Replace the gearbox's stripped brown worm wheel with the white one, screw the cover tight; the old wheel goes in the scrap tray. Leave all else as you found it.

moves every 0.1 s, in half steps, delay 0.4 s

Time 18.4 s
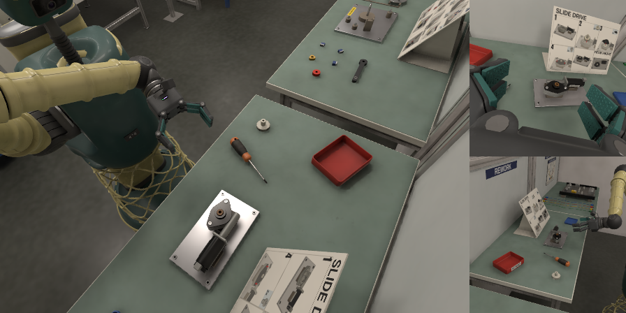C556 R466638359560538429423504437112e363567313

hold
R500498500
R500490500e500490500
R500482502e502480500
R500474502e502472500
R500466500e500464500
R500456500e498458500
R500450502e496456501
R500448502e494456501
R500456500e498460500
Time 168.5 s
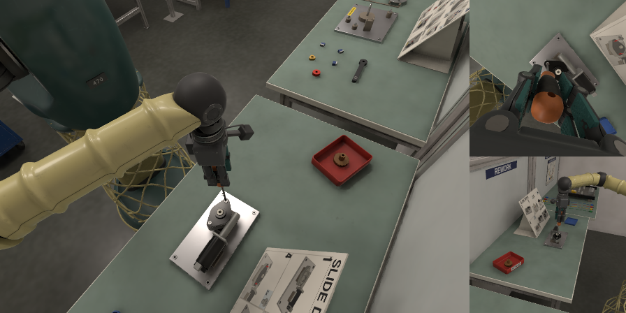C556 R483639330500600499472499404030e377586273

R500506500502602500500
R500506500502600500500e498496500
R500506500500602500500
R500506502500602500500e498496500
R500506502500598500500
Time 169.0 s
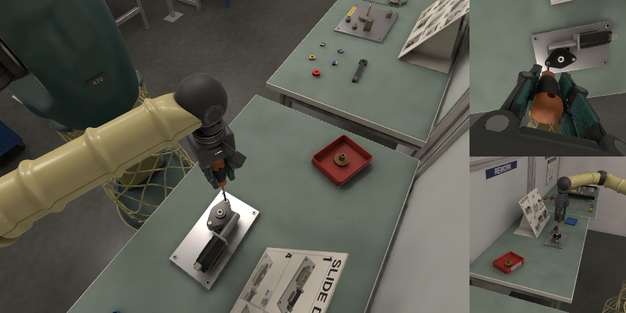C556 R483639330500600500404500470030e377584273

R500506500502568502500
R500506500502526502500
hold
hold
R500496502
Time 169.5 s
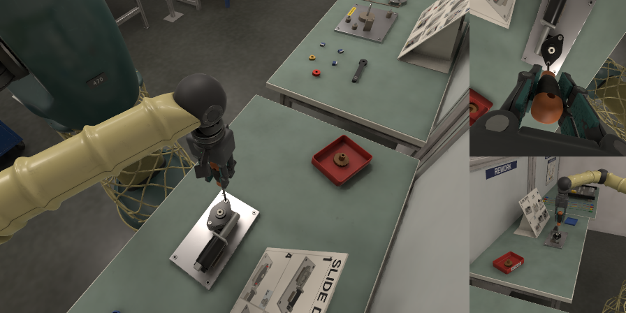C556 R483639330501600500419501559030e377581273

R502490500502492502500
R502490502502456502500e504506501
R501496506500418500500e502514498
R499498504500402498500
R500498502500402500500e498510498
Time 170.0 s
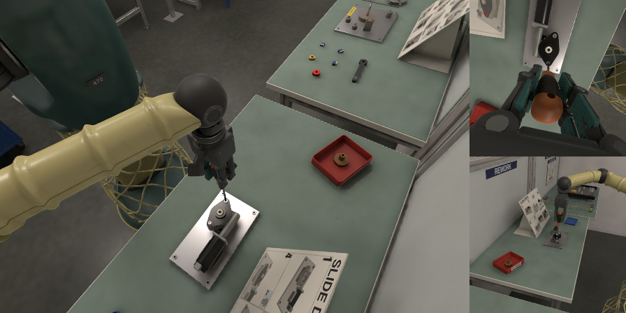C556 R483638330500600500422500562030e377581274

R498500502498402500500
R498500502498402500500e498512498
R498498502500404500500
R498500502500402500500e498514498
R498500502500400500500
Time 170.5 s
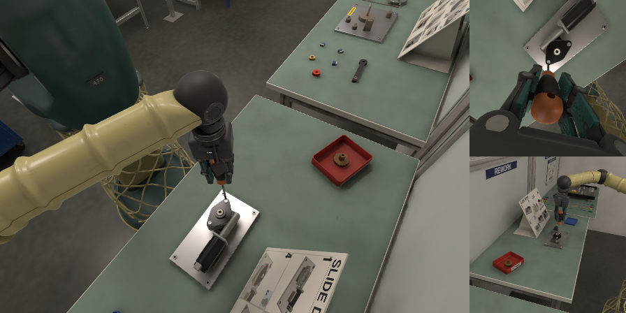C556 R483637330500600500401500487030e377584273

R498500500500402500500
R498498500500404500500e502510500
R498500500500402500500
R498500498500402500500e502510500
R500498498498402500500
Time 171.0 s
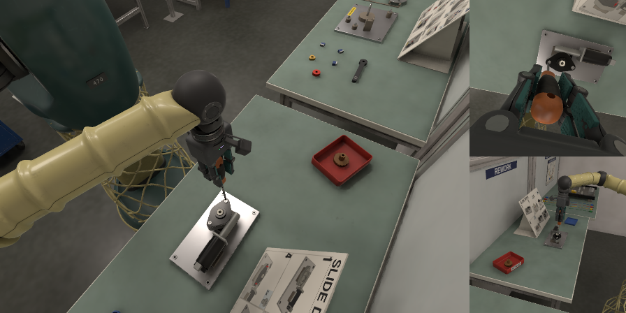C556 R483637330500600500452500412030e377586273

R500500500498402500500e504512501
R500500500500402502500
R500500498500402502500
R500498498500402500500e502510500
R500498498500404500500
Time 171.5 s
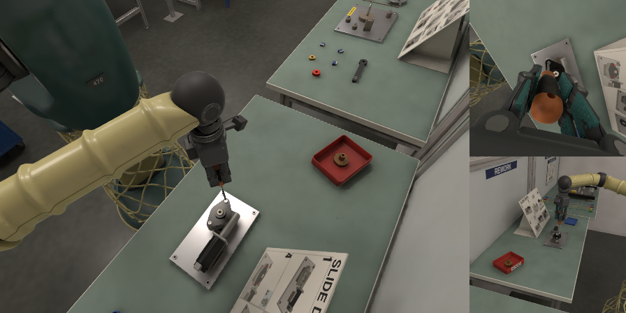C556 R482637330500600500544500410030e377589273

R502500498500404500500
R502500500500402500500e502508500
R502500500500402500500
R502500500500402500500
R504498501500402500500e502504500
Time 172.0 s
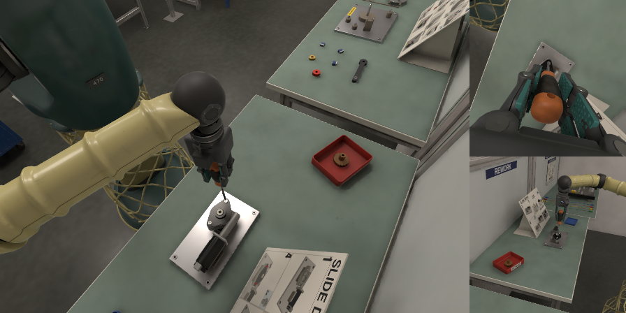C556 R482637329500600500599500483030e377591273

R504498501498406500500
R502498500498436500500e502506500
R500498502500476500500
hold
hold
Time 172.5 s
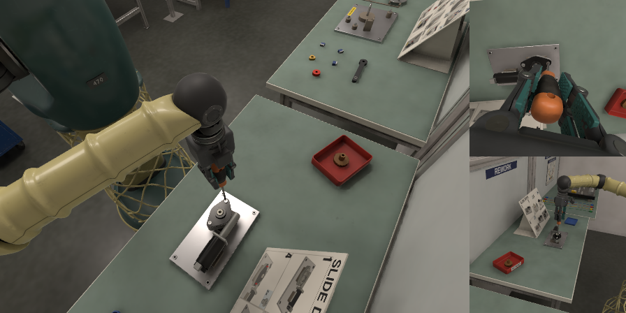C556 R483637329500600500571500570030e378593273

R500502500500500500500
R500504498
R498508498
R500510500500506500500
R500508502500542500500
